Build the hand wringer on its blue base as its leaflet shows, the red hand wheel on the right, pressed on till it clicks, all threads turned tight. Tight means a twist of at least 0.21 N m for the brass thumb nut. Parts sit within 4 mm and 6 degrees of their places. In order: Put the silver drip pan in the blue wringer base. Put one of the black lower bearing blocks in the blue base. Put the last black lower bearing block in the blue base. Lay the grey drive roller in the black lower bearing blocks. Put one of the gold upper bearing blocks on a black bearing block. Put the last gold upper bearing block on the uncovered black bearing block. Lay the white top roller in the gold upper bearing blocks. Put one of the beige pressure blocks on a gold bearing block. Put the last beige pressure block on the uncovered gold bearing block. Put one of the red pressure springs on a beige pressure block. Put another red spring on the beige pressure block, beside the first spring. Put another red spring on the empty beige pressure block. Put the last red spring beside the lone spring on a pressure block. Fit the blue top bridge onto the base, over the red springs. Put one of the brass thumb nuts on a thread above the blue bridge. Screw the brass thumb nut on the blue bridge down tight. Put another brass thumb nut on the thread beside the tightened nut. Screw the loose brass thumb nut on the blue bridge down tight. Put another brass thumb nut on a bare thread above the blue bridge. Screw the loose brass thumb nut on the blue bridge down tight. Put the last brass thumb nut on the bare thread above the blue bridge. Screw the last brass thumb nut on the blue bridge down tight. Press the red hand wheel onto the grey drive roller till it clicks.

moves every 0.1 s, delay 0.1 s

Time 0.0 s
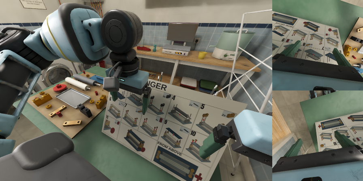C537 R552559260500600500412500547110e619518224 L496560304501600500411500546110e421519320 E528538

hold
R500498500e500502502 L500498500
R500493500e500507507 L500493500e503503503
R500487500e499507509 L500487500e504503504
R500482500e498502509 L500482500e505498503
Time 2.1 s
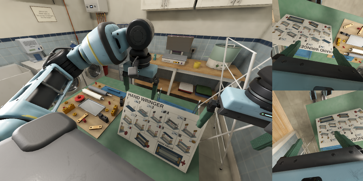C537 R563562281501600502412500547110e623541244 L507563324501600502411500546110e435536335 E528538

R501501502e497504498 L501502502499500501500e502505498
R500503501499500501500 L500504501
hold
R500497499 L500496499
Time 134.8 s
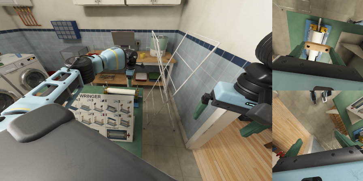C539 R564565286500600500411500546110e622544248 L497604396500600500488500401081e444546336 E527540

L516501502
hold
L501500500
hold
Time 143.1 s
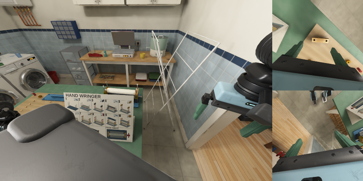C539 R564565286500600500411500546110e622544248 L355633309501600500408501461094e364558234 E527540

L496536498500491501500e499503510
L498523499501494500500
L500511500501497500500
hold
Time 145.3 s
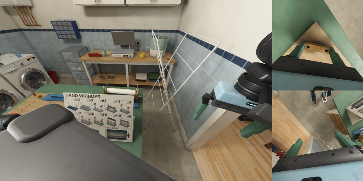C539 R564564285500600500411500546110e622544248 L353650308500600500414500449081e363561239 E527540

L500477500e500493494
L500481500e500493496
L500487500e500495498
Le500498499
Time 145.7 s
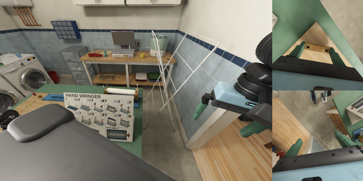C539 R564565285500600500411500546110e622544248 L353641308500600500414500449081e363559236 E527540

hold
L500500500
hold
hold
hold
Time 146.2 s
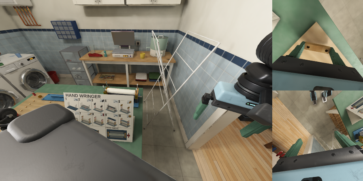C539 R564564285500600500411500546110e622544248 L353640308500600500414500449081e363558236 E527540

L500489500
L501476502
L502462506e499489497
L505453510499499500500e499489500
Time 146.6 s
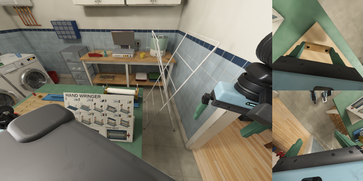C539 R564564285500600500411500546110e622544248 L353633308500600500414500449081e363556235 E527540

L508451517499497500500e497489509
L512455525500495500500e496490518
L517461534500493500500e495492528
L520468541500492501500e496494538
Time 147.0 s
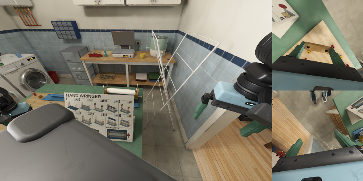C539 R564565286500600500411500545110e622544248 L357613317500600500417500444081e362552238 E527540

L523477546500491501500e497497544
L524484547500490500500e499498547
L525489549500489500500e502498549
L526494549500489501500e506498550
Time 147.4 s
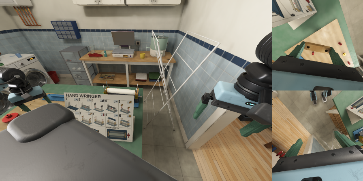C539 R564565286500600500411500545110e623544248 L368604336500600500426500433081e361550256 E527540

L529496548500489501500e510499551
L530497547501488500500
L532497546501488500500
L533498544501488501500
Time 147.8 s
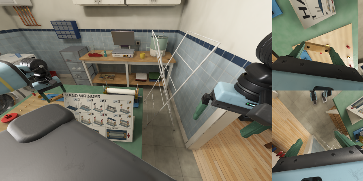C539 R564564285500600500411500546110e622544248 L380602356500600499439500421081e365549277 E527540

L536500542500489501500
L538500541501489500500
L540501539501488500500
L540502537501488501500
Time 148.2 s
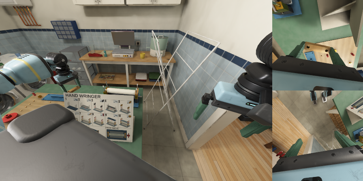C539 R564564285500600500411500546110e622544248 L396602374500600499453500412081e374548297 E527540

L542502536501489501500e533497539
L544502535501489500500
L544502534501489500500
L544505532501489501500
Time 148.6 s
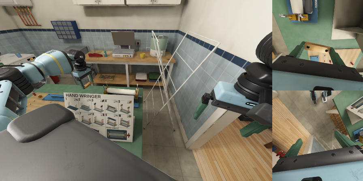C539 R564565286500600500411500546110e622544248 L415603390500600499469499405081e388548315 E527540

L542504531501489501500
L538503529501490500500
L529503522501493500500
L519503514501496500500
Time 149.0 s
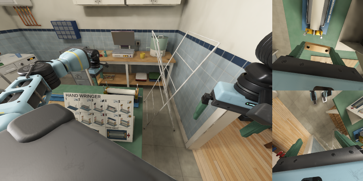C539 R564565285500600500411500546110e622544248 L433605403500600499485499401081e410549329 E527540

L509501506
L502500502
L499500500500500500500
hold
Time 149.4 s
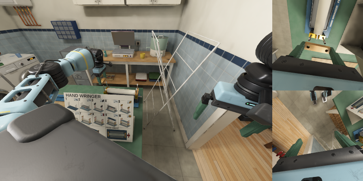C539 R564565286500600500411500546110e622544248 L436605405500600500487500401081e414549331 E527540

L500500500
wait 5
L504502501
L507505501501499500500
L508505501
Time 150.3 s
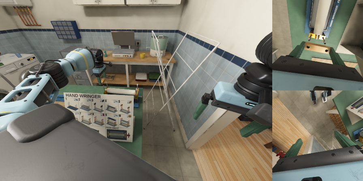C539 R564565286500600500411500546110e622544248 L436606405500600500487500401081e414549331 E527540

L505504501501499499500
L503505501
L501508501
L500509500
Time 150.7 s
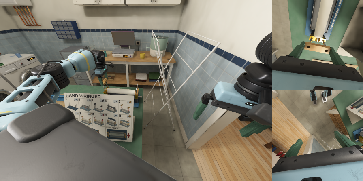C539 R564565286500600500411500546110e622544248 L439608405501600501488501401081e415551331 E527540

L500509500
L500508500
L500509500
L500508500
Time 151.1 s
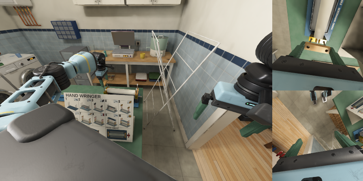C539 R564565285500600500411500546110e622544248 L438612405501600501488501401081e415552331 E527540

L501507500
L501504500
hold
hold
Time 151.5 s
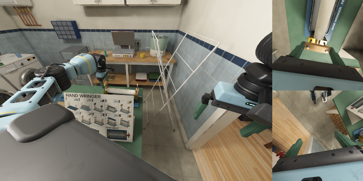C539 R564565285500600500411500546110e622544248 L438614405501600501488501401081e415553331 E527540

L500509500
L500518500
L500523500499500500500
L501521500
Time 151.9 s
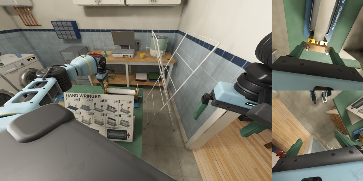C539 R564565286500600500411500546110e622544248 L438618405501600501488501401081e416555331 E527540

L501516500
L501511500
L501506500
L501503500500500500513
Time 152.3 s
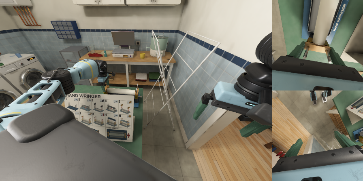C539 R564565285500600500411500546110e622544248 L438626405501600500488500401081e418558332 E527540

hold
L500500500
hold
hold
